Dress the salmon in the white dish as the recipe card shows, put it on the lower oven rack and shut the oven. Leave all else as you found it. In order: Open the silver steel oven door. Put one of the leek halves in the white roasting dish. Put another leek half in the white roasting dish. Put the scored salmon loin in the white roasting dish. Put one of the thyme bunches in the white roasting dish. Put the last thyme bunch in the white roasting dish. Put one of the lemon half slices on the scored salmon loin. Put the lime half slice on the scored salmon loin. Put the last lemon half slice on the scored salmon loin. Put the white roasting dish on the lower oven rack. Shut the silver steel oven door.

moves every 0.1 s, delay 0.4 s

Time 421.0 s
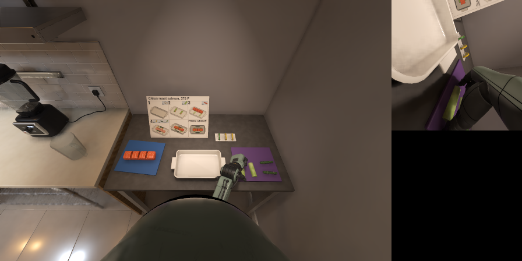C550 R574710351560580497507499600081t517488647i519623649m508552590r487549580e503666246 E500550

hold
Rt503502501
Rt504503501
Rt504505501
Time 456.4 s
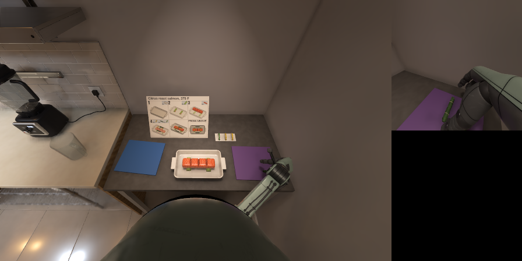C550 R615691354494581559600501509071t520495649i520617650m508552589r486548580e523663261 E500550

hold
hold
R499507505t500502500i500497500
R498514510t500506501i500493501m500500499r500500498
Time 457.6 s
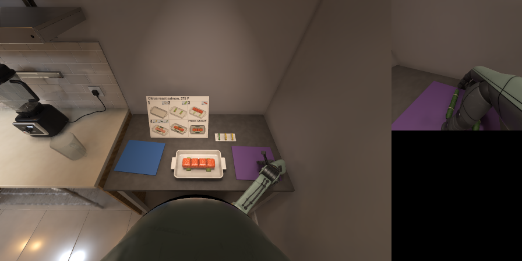C550 R615707361496581559600500506068t520497649i520615650m508553590r486548580e524662264 E500550

Rt499505500i500495500
Ri500495500
Rt499505500i500495500
Rt499505500i499500500
Rt499505500
Rt499505500i500502500
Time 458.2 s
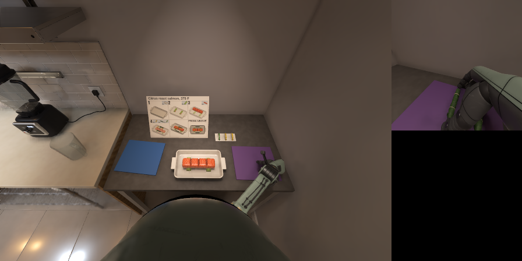C550 R615708361496581559600500506065t520498649i520612650m508552590r486548580e524662264 E500550

Rt499505500
Rt499505500
Rt499505500
Rt499505500
Rt499505500
Rt499505500
Rt499505500
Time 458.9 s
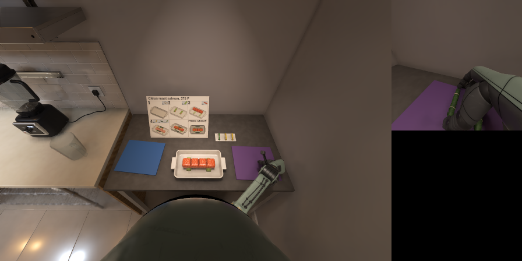C550 R615708361496581559600500506058t521506649i520612650m508552590r486548580e524662264 E500550

hold
Rt499500500i500499500
Rt499503500i500495501m500500499r500500499
Rt499507500i500491501m500499496r500500496
Rt499509500i500490501
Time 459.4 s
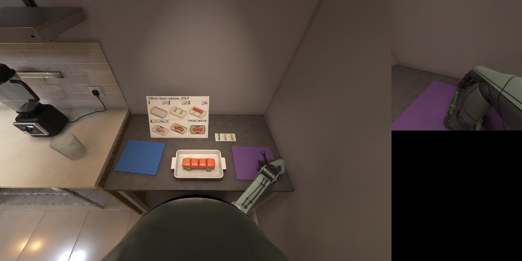C550 R615708361496581559600500506054t521510649i520612650m508552590r486548580e524662264 E500550

Rm500500496r500500496
Rt499509500m500500496r500500497
Rt499509500m500500496r500500497
Rm500500496r500500497
R500499500m500500496r500501497
R500489500
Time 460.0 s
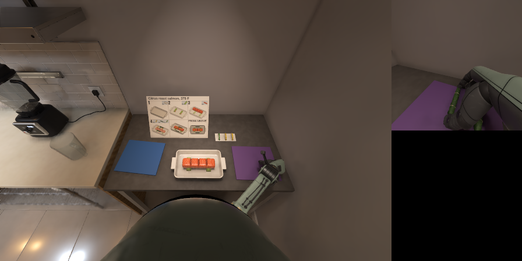C550 R615708361496581559600500506051t521511649i520610650m508552586r487548576e524662264 E500550

R499476501m500500496r500501497
R493464502499500500500
R485460502498500500500
R469471504496500500500t501508500m500502499r500501498
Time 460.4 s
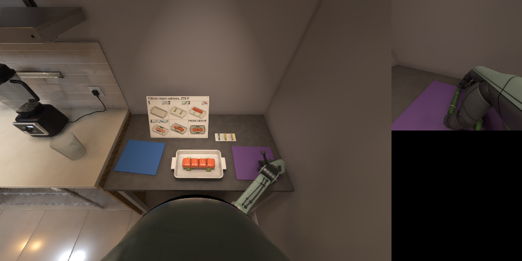C550 R615708361496581559600500506051t520511649i519610650m508552581r487549572e524662264 E500550

R454487506494500500500
R447496507494501500500
R446499508493501500500
R446500508493500501500
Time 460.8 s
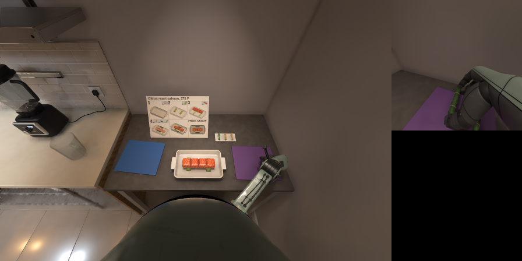C550 R612694362497582558600500506051t520511649i519610650m508552577r486550569e523662264 E500550

R445500507493500501500
R446500507493500501500
R446500507493500501500
R445501507493500501500
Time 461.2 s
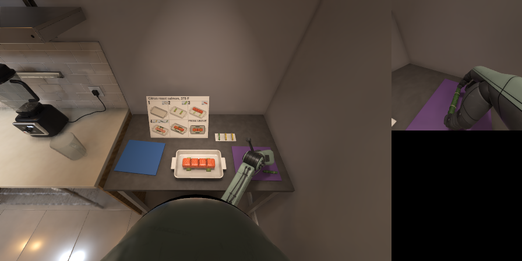C550 R591690364499587550600499504052t520511649i519610650m508554576r486551568e514664262 E500550

R445501507493500500500
R446500507493500500500
R446500507493500501500
R446501508493500501500
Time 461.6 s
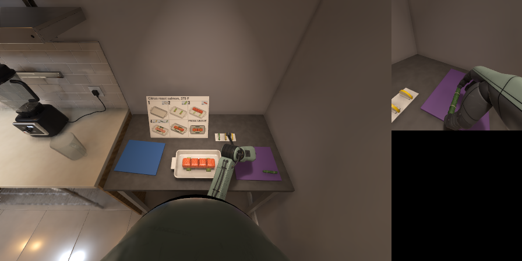C550 R567690366499591541600500503052t520511649i519610650m508554576r486551568e508665261 E500550

R446500508493500501500
R445500507493500501500
R446500507493500501500
R448501507493500501500
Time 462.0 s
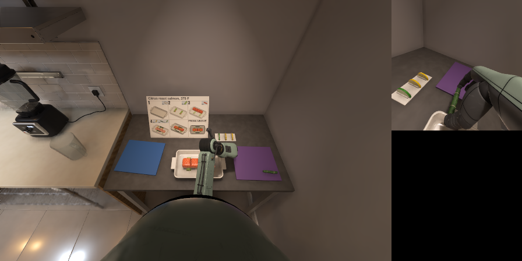C550 R544690369500595532600499501052t520511649i519610650m508554576r486551568e504664265 E500550

R452502507493500501500
R467508505495500501500
R483514502
R494511500
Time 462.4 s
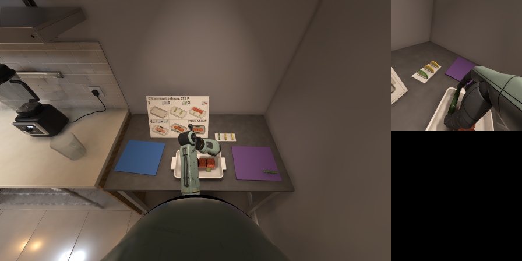C550 R520690371501597523600499500052t520511649i519610650m508554576r486551568e498662273 E500550

hold
hold
hold
hold
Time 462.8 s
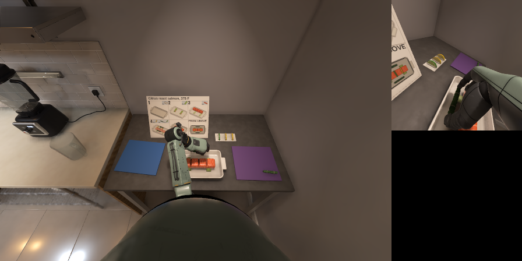C550 R506694373501599516600499500052t520511649i519610650m508554576r486551568e494660278 E500550

R500511501495500500500
R500521502490500500500
R500525503489500500500
R499524503491500500500
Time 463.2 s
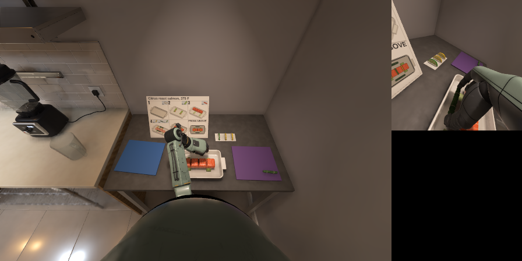C550 R505695373500599516600500500052t520511649i519610650m508554576r486551568e494660278 E500550

R499518501495500500500
R500512499
R500506500
R500502500
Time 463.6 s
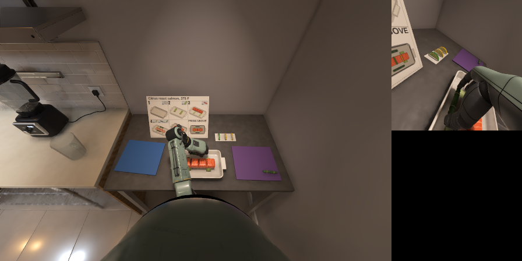C550 R505702373500600504600500500052t520511649i519610650m508554576r486551568e493658283 E500550

hold
hold
Rt501504500i500496500r500501500
Rt499500500i500499500r500500499
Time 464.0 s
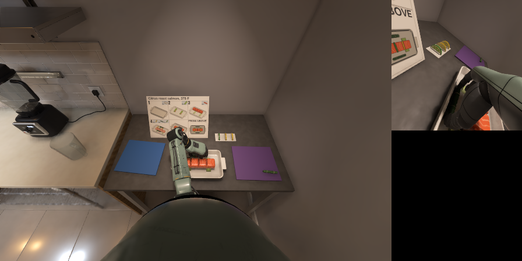C550 R505708373500600500600500500052t520511649i519610650m508554576r486551568e493657285 E500550

Rt500499500i500501500r500499500
Rr500499500
Rt500499500i500501500
Rt500499500i500501500
Rt500494500i500505500m500500501r500500501
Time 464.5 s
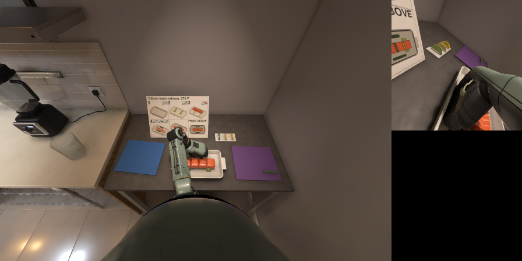C550 R505708373500600500600500500052t521511649i519610650m508554576r486551567e493657285 E500550

Rt500487500i501509500m500499506r500499506
Ri500507500m500500507r500498507
Rt499492500i500502500m500500507r500498508
Ri500498500m500500507r500500506
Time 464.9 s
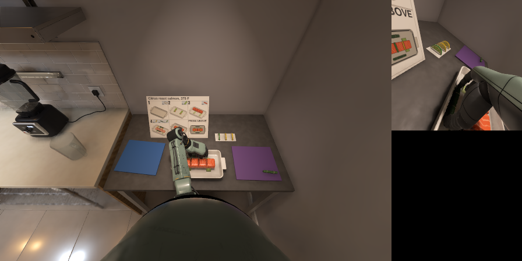C550 R505708373500600500600500500055t520509649i519613650m508554576r486550567e493657285 E500550

Ri500497500m500499506r500500505
Ri500498500
Ri500498500
R500495500i500499500
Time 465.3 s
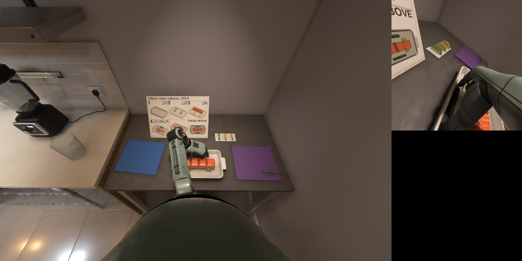C550 R505708373500600500600500500072t520496649i519620650m508554584r487548576e493657285 E500550

R500485500501500500500
R500475499504500500500
R500468498509500500500
R500469498511500500500
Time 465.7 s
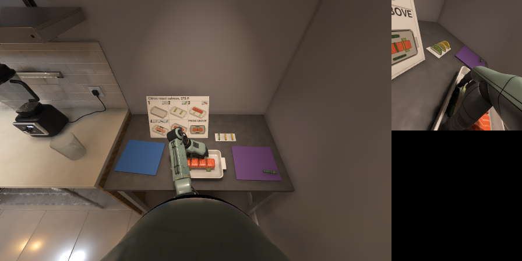C550 R505708373500600500600500500070t519496649i519617650m508553589r487548579e493657285 E500550

R500476497510500500500
R501485499506500500500
R501494500
hold
